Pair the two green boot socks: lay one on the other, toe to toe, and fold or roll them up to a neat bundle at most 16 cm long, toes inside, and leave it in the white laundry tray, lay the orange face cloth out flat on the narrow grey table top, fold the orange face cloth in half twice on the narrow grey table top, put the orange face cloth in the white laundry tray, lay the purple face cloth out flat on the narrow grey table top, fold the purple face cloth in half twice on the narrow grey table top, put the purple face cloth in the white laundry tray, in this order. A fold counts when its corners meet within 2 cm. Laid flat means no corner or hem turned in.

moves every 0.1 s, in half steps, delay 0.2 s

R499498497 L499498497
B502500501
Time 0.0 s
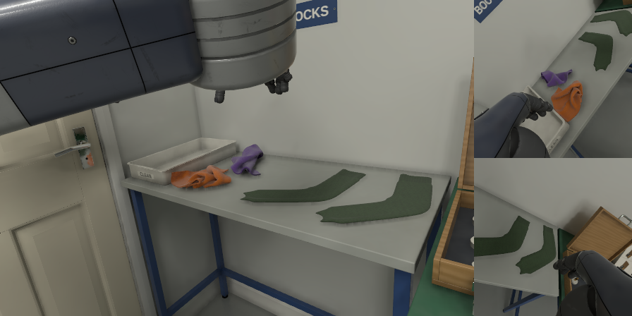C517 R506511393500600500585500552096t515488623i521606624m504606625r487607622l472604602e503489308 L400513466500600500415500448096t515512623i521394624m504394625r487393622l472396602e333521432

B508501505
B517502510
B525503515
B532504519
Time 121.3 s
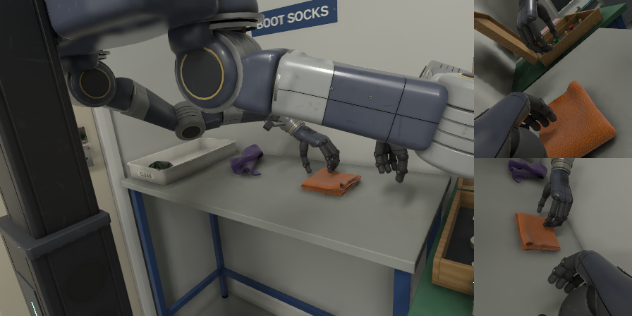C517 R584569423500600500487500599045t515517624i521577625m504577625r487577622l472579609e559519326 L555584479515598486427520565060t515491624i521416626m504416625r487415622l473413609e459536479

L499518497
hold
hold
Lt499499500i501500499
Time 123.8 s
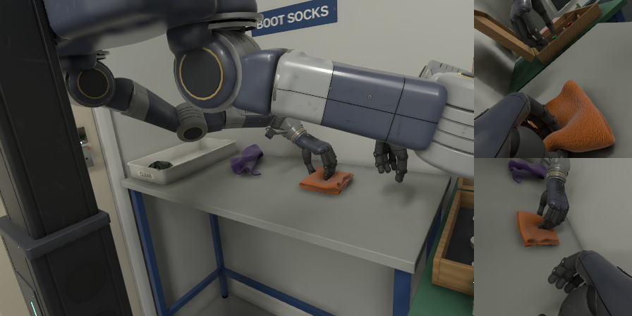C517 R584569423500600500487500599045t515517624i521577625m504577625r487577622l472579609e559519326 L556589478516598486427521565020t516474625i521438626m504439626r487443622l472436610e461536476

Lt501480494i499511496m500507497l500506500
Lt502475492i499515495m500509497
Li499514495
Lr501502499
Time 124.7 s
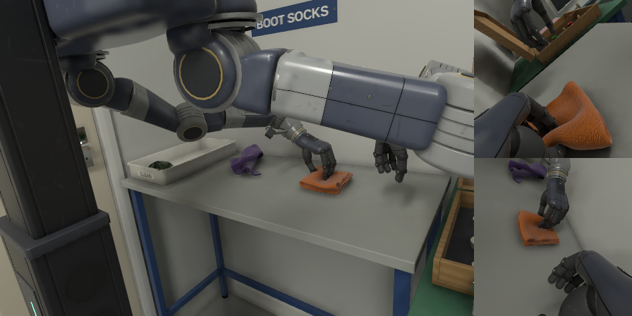C517 R584569423500600500487500599045t515517624i521577625m504577625r487577622l472579609e559519326 L556589478516598486427521565011t515467624i521440626m504441626r487447622l472447610e461536476

L503426492e501474517
L503416492e504466519
L504410493e507464514
L504420493e511466509
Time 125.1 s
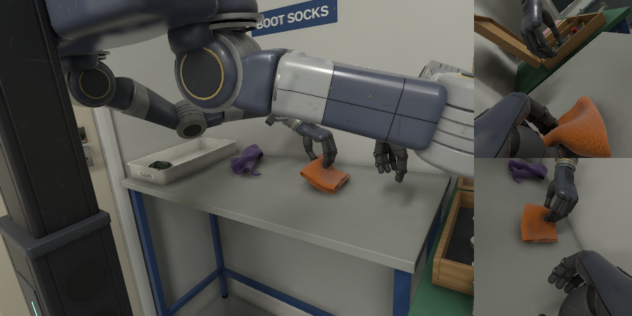C517 R584569423500600500487500599045t515517624i521577625m504577625r487577622l472579609e559519326 L557577477515598487427520565011t516467624i522441626m505442626r487448623l472448610e460533479

L501438496
L498466496
hold
L497498501
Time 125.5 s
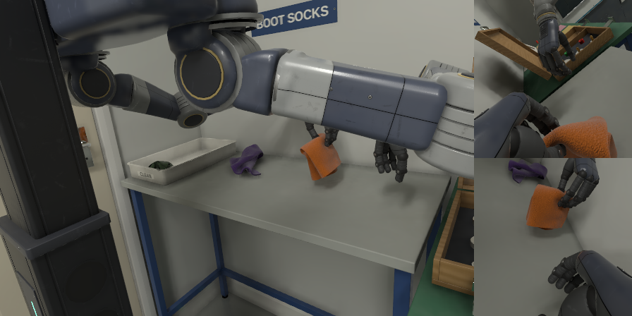C517 R584569423500600500487500599045t515517624i521577625m504577625r487577622l472579609e559519326 L559560476515598487427520565011t516467624i522441626m505442626r487448623l472448610e461527482

hold
hold
hold
hold
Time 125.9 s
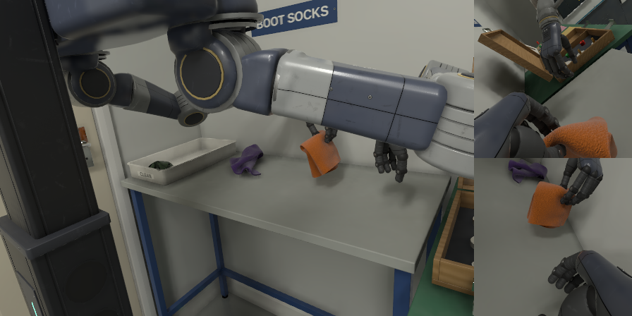C517 R584569423500600500487500599045t515517624i521577625m504577625r487577622l472579609e559519326 L559559476515598487427520565011t516467624i522441626m505442626r487448623l472448610e461526482

hold
hold
hold
hold
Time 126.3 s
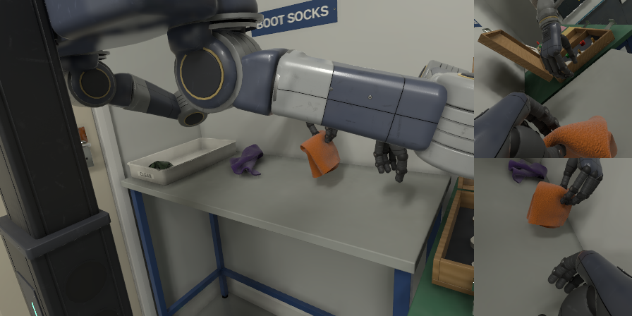C517 R584569423500600500487500599045t515517624i521577625m504577625r487577622l472579609e559519326 L559559476515598486427520565011t516467624i522441626m505442626r487448623l472448610e461526482

hold
hold
hold
hold
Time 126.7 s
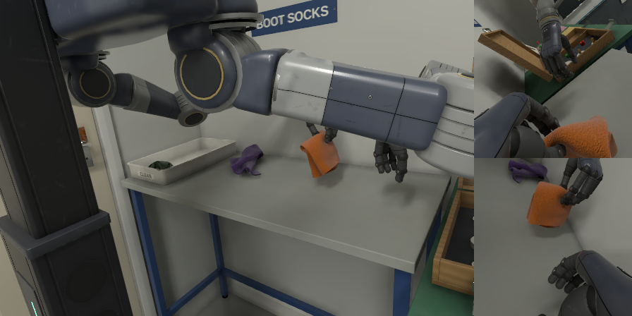C517 R584569423500600500487500599045t515517624i521577625m504577625r487577622l472579609e559519326 L559559476515598486427520565011t516467624i522441626m505442626r487448623l472448610e461526482

hold
hold
hold
hold
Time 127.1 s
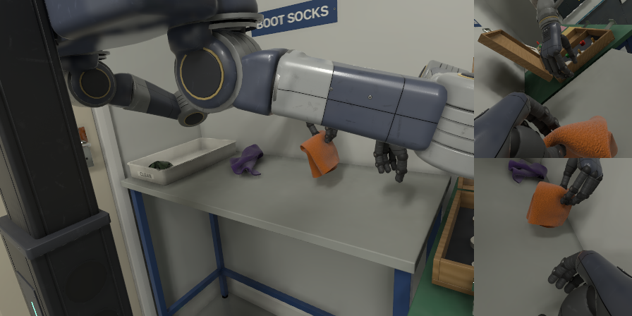C517 R584569423500600500487500599045t515517624i521577625m504577625r487577622l472579609e559519326 L559559476515598486427520565011t516467624i522441626m505442626r487448623l472448610e461526482

hold
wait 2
L475494524499488497500
L453488550501476496500
L436486568501468496500
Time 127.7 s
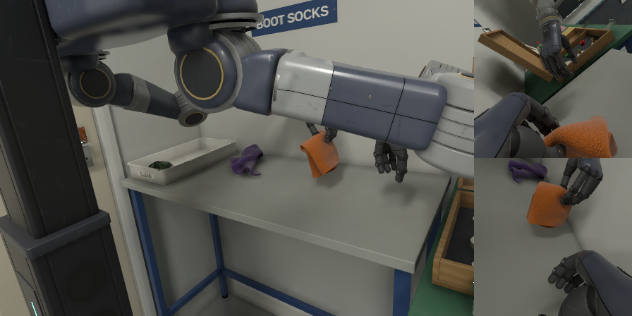C517 R584569423500600500487500599045t515517624i521577625m504577625r487577622l472579609e559519326 L559559476515598486427520565011t516467624i522441626m505442626r487448623l472448610e461526482

L429484576499464494500e414530533
L427484579499462494500
L430484578501462496500l500501500
L432482580501462496500
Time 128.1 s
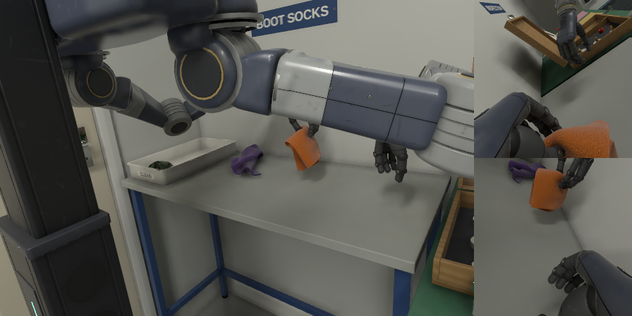C517 R584569423500600500487500599045t515517624i521577625m504577625r487577622l472579609e559519326 L547556490521597491415523547011t514467624i522442626m505442626r487448623l472448610e444534490

L430482581501462496500
L429484580502462494500e433516504
L430484578502462494500i498514495e437512502
L430486578501462496500r501506497e446512498
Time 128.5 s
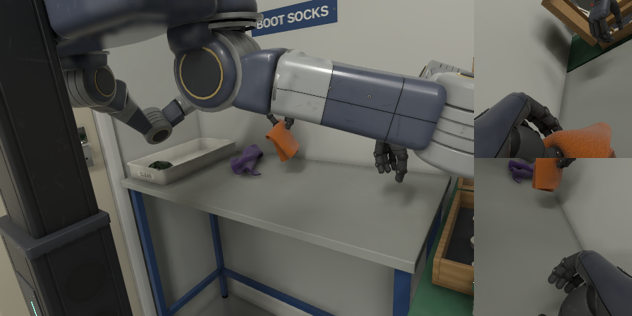C517 R584569423500600500487500599045t515517624i521577625m504577625r487577622l472579609e559519326 L532552508527596498406526520010t512467624i522442626m505442626r487447623l472449610e427539492

L429486580501462496500e451510494
L428490582501462496500e455510492
L427494586501462496500t507477492e459508493
L426498588501464496500i498513495e465508492
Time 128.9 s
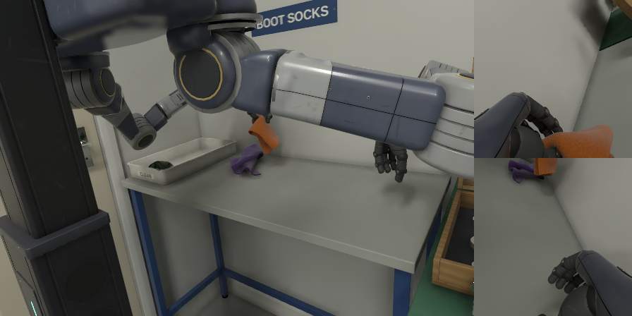C517 R584569423500600500487500599045t515517624i521577625m504577625r487577622l472579609e559519326 L516549526530595507405530492010t510468624i522443626m505442626r487447623l472449610e414542491

L426498588501464496500m500510496e469506492
L426498588502464494500e473504494
L424500587502464494500e477502495
L424498587501464496500e482498498
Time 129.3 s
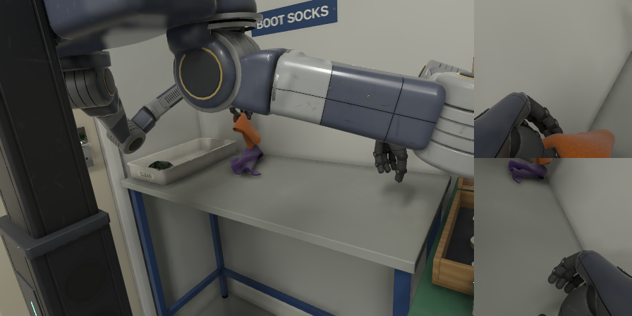C517 R584569423500600500487500599045t515517624i521577625m504577625r487577622l472579609e559519326 L500549546530594516412534466010t508468624i521444626m505442626r487447623l472449610e406544490

L427498586501464496500e487494501
L427498586502464497500e491492503
L427500586502462497500e494490506
L428504585502462494500e496490507
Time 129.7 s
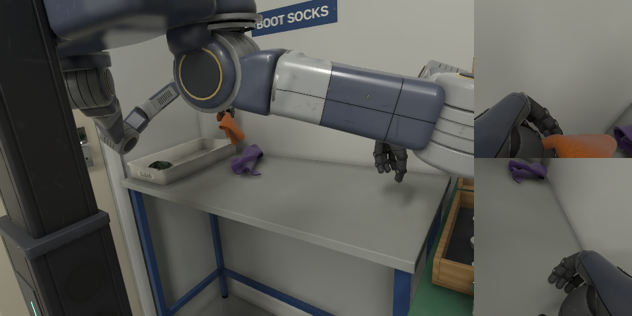C517 R584569423500600500487500599045t515517624i521577625m504577625r487577622l472579609e559519326 L484549566528593524426537444010t507468623i521445625m505442627r487447623l472449610e401544489

L430510581502464494500t511476493i499512496l500501500e501490506
L444530561502474497500r501506497e503498502
L460550539503486499500m500510496
L470566514500494500500t512475492i499511495m500511496
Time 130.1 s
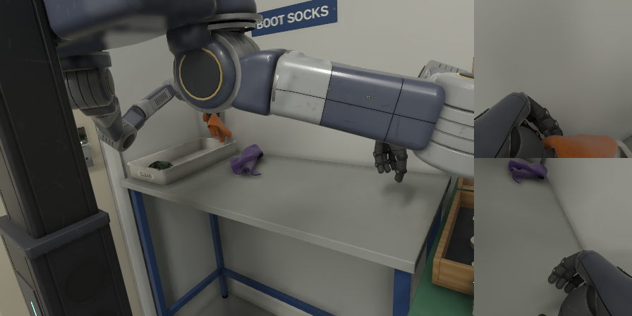C517 R584569423500600500487500599045t515517624i521577625m504577625r487577622l472579609e559519326 L467550586524592532445540426009t505468623i521446625m505442627r487446623l472449610e400541490

L478570493t512474492l501501500
L477566480499498502500
L475560472495498504500r501506497
L473554468494500506500
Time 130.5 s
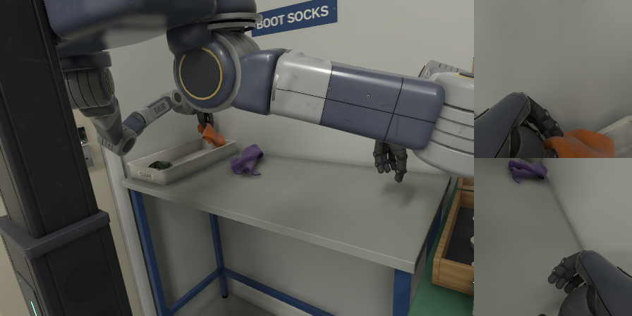C517 R584569423500600500487500599045t515517624i521577625m504577625r487577622l472579609e559519326 L460564590522592533450540423009t505469624i521447625m505443627r487446623l472450610e400546487

L472552465492500505500
L475544469492500505500
L479538474491500506500
L482534476487498508500r501505498e491500496
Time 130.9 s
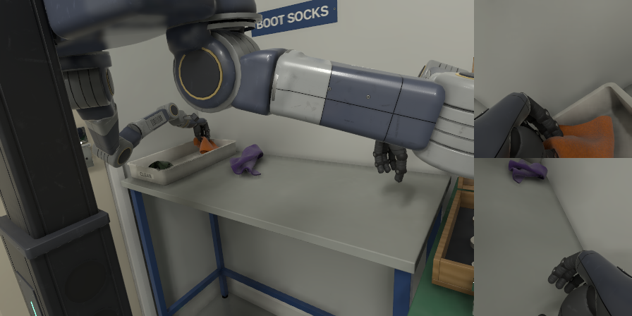C517 R584569423500600500487500599045t515517624i521577625m504577625r487577622l472579609e559519326 L455577584519594529449535421009t505469624i521448625m504443627r487446623l473450610e397552480

L483530479487498508500
L489518488492500505500
hold
hold
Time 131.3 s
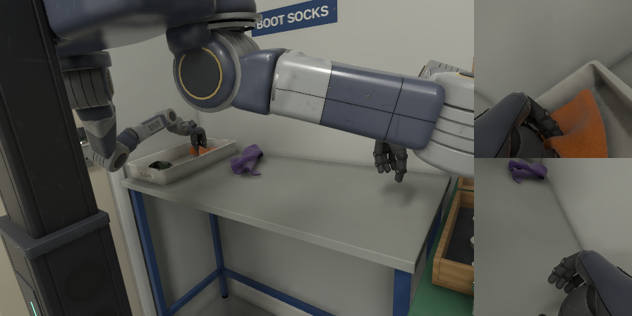C517 R584569423500600500487500599045t515517624i521577625m504577625r487577622l472579609e559519326 L450585578514597522448526419009t505469624i521448625m505444627r488446623l473450610e395554478

hold
hold
hold
L499498497
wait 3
Lt511477493i499507497m500507496r500502498l499498500
Lt510492498i500493500m499495499r499492500l497488502
Lt510510500i500479501m499484499r500483500l498474501
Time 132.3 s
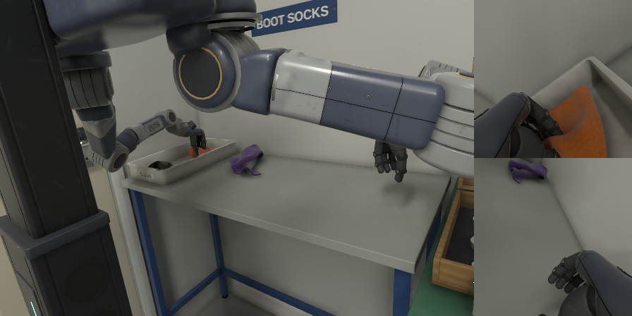C517 R584569423500600500487500599045t515517624i521577625m504577625r487577622l472579609e559519326 L450585578513597521447524419009t505469624i521448625m505444627r488446623l473450610e395554478

Lt509517500i500476500m500481499r501480499l500475500
Lt506518500i500479499m500482499l502485499
Lt502510500i500490499m500491499r500490499l502492498
Lt500503500i500498500m500497500l501495499
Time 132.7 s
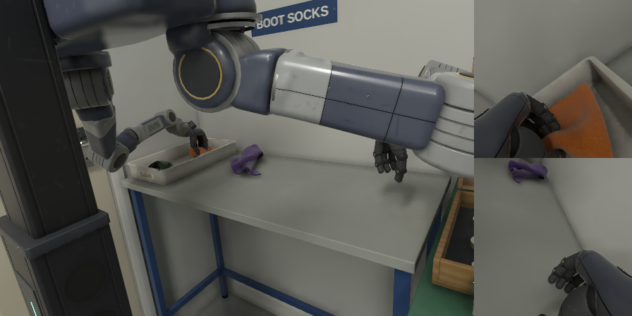C517 R584569423500600500487500599045t515517624i521577625m504577625r487577622l472579609e559519326 L450586578513597521447524419033t514477624i521429626m504429626r487430622l470427611e395554478

Lt499499500
R489498510500496500500 L499492497
R470498531500490500500 L498482496
R451500554502484501500e522496540 L495472497
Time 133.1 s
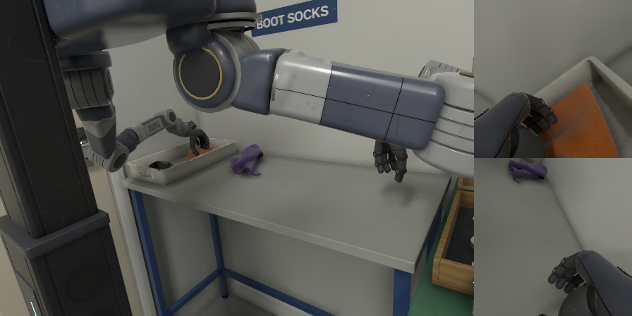C517 R584569423500600500487500599045t515517624i521577625m504577625r487577622l472579609e559519326 L450586578513597520447524419052t515487624i521420625m504420625r487420621l472419610e395554478

R435500570502480501500e526496552 L495462497
R428498577503476499500e527500565 L494458494
R426498581503476499500e524504573 L495456492
R426498581502478501500e521504581 L495456492
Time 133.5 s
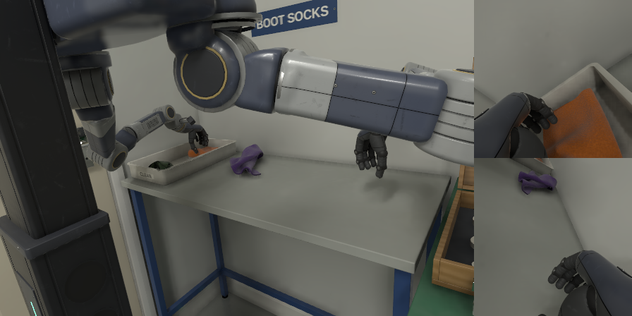C517 R574569434499600500476499597045t515517624i521577625m504577625r487577622l472579609e563519334 L450580577513597521447524419051t515486624i521420625m504420625r487420621l472418610e394553478

R427498579502478501500e518500586 L494456494
R427500579503476502500e513502587 L497458491
R427500579503476502500e506504594 L501462484
R425504578503476499500e498506594 L509468472498508503500
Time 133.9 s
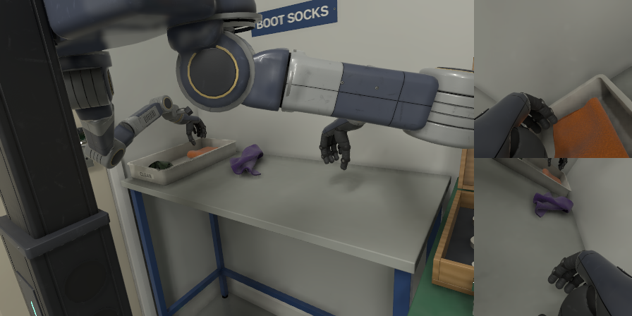C517 R558569452499600501459498591045t515517624i521577625m504577625r487577622l472579609e568519352 L449571576513597521447524419050t515486624i521420625m504420625r487420621l472418610e392551480

R425508578503476499500e491508594 L519478460494520506500
R427512576503476502500e483512596 L528486449492528509500
R427514576503476502500e474510598 L535492439491530511500
R427516576503476502500e467508598 L541494434491530511500
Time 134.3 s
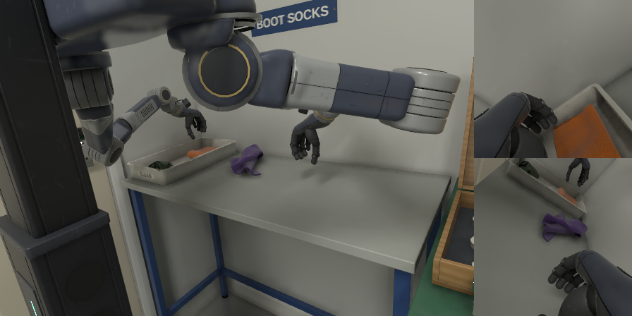C517 R541570470497600502442497581045t515517624i521577625m504577625r487577622l472579609e568520373 L451564570512598518441522422050t515486624i521420625m504420625r487420621l472418610e391549481

R427516576504476501500 L542494432491532511500
R428516575503476499500 L540496431489532510500
R429516573503476499500 L539496432489530510500
R436514566503480502500e437500586 L536496440491526511500
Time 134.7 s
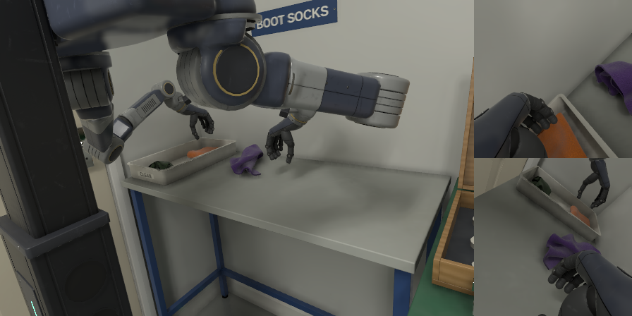C517 R525574488495600503428495569045t515517624i521577625m504577625r487577622l472579609e561522394 L459563556507599509423511437050t515486624i521420625m504420625r487420621l472418610e391548482

R447510552503484502500 L530496450492522509500
R467506533503490499500 L520496465495516504500
R485502512 L508496484
hold
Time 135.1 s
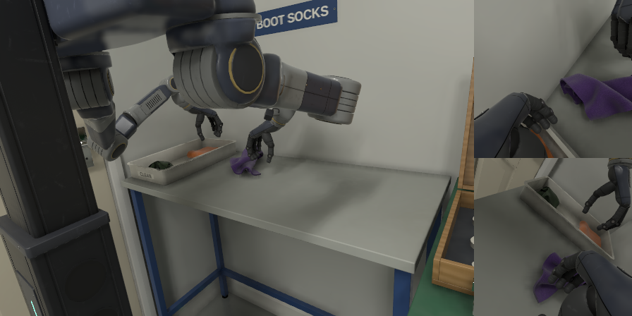C517 R510577503494600503418493556045t515517624i521577625m504577625r487577622l472579609e547522413 L467563544501600501411501453050t515486624i521420625m504420625r487420621l472418610e393546485

hold
hold
hold
R501498496
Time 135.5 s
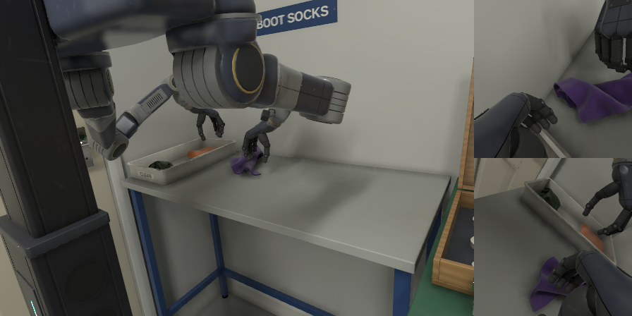C517 R508578505494600504417493555045t515517624i521577625m504577625r487577622l472579609e545522415 L468562542500600500410500456050t515486624i521420625m504420625r487420621l472418610e394546485

R503498495
L501498496
hold
hold
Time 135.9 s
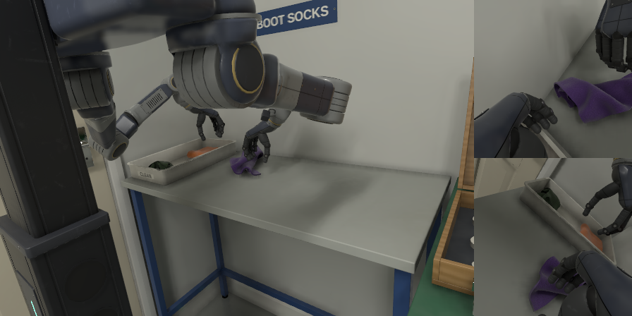C517 R509578505494600504417493555045t515517624i521577625m504577625r487577622l472579609e545522415 L468562542500600500410500456050t515486624i521420625m504420625r487420621l472418610e394546485

hold
L495500523500492500500t500495500i500508500m500508500r500508500l500507500
L486502551500484500500i500510500m500511500r500510500l500510500
L481504573501478498500t500495500i500505500m500505500r500505500l500504500e506476520
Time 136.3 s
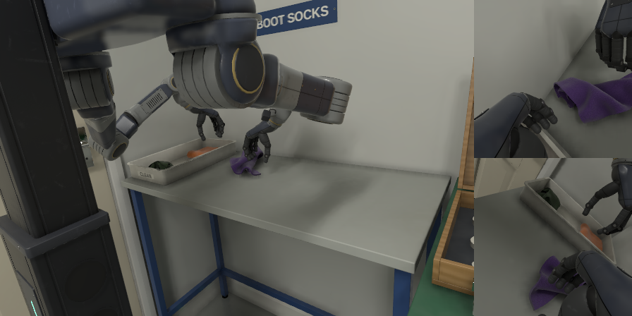C517 R509578505494600504417493555045t515517624i521577625m504577625r487577622l472579609e545522415 L468563542500600500410500455050t515485624i521421625m504420625r487420621l472419610e394546485

L477506590504472498500t500496500i500504500m500504500r500504500l500503500
L474506595504468498500t500497500i500502500r500502500
L475510593504468498500t500497500m500502500
L480522582504472498500t500499500
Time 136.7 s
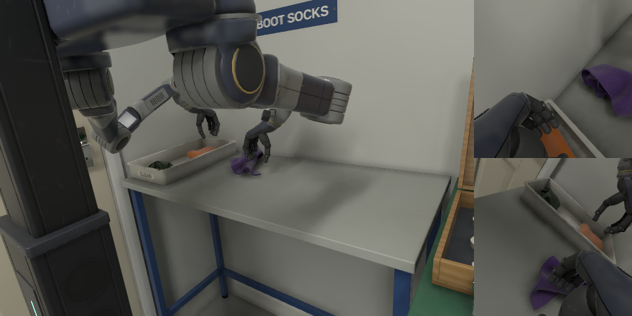C517 R509578505494600504417493555045t515517624i521577625m504577625r487577622l472579609e545522415 L463564561501600501420501439035t515479624i521430625m504430625r487429622l472426610e395542489

L485538567503478499500t500492499i500504499m500502499
L491552547503484499500t500498500i500501500m500501500
L495562530503490499500t500491498i500504499m500502499
L497556515502494501500t500502501i500498501m500499501
